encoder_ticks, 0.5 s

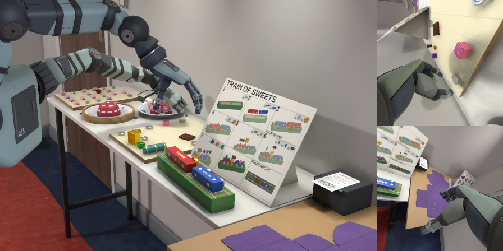R joints 152 11 48 88 55 -26 -15, 550 -88 328, 0 0 -100, 100 0 0, 81, tips 13 -10 103, 18 89 104, 3 90 105, -11 90 102. L joints 121 78 3 42 -27 -47 -117, 444 715 57, 46 42 -78, -67 74 0, 24, tips 13 -14 105, 13 -65 105, 5 -36 62, -8 -34 55. Torso joints 624. Base. Camera 729 -1238 685, -12 94 -33, 99 13 1
3776,2177,2599,3044,2669,1755,1882,81,13,-10,103,18,89,104,3,90,105,-11,90,102,3423,2933,2083,2529,1745,1518,712,24,13,-14,105,13,-65,105,5,-36,62,-8,-34,55,624,0,0,2048

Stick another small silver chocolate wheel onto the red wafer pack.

3776,2176,2599,3044,2669,1754,1882,81,13,-10,103,18,89,104,3,90,105,-11,90,102,3240,2948,2288,2508,1783,1514,662,17,13,-20,105,13,-61,105,5,-37,62,-8,-34,55,624,0,0,2048
